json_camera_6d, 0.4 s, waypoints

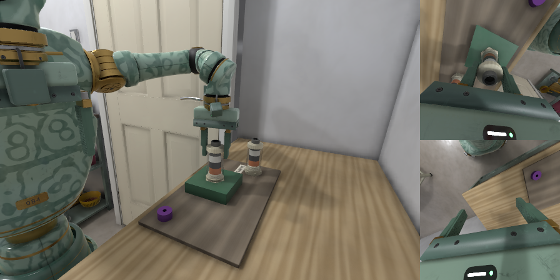R -225 25 282, -2 95 32, 64 -24 73, 110. L 15 33 582, -2 95 32, -96 -11 25, 49. Base. Camera 339, 2 -95 -32
{"right": {"position": [-0.225, 0.025, 0.282], "rotation": [-0.766, -0.220, 0.604, 0.642, -0.236, 0.729], "gripper": 0.110}, "left": {"position": [0.015, 0.033, 0.582], "rotation": [-0.275, 0.303, -0.912, -0.961, -0.108, 0.254], "gripper": 0.049}, "base": [0.000, 0.000, 0.000]}

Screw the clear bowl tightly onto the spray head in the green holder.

{"right": {"position": [-0.224, 0.025, 0.282], "rotation": [-0.766, -0.220, 0.604, 0.642, -0.236, 0.729], "gripper": 0.110}, "left": {"position": [0.014, 0.034, 0.583], "rotation": [0.331, 0.306, -0.893, -0.943, 0.085, -0.320], "gripper": 0.057}, "base": [0.000, 0.000, 0.000]}
